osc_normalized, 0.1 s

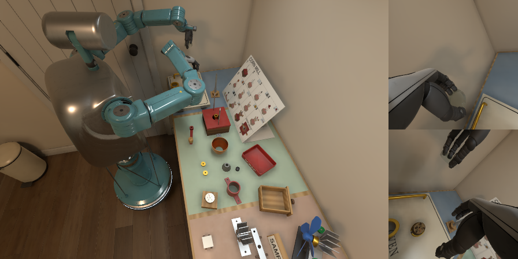R 546 42 976, 0 0 -100, 100 1 0, 79, tips 15 0 124, 21 94 126, 4 95 125. L 643 169 1068, 0 0 -100, -77 -64 0, 42, tips 15 -18 125, 21 -74 126, 4 -75 125. Base. Camera 50 -730 1666, 32 49 -81, 80 -59 -4

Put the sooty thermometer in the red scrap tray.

[0.015, 0.058, -0.138, 0.000, 0.000, 0.000, -0.48, 0.000, -0.025, 0.000, 0.000, 0.034, -0.001, 0.000, 0.039, 0.000, 0.000, 0.000, 0.000, 0.000, 0.000, 0.000, 0.42, 0.000, 0.000, 0.000, 0.000, 0.000, 0.000, 0.000, 0.000, 0.000, 0.000, 0.000, 0.000]
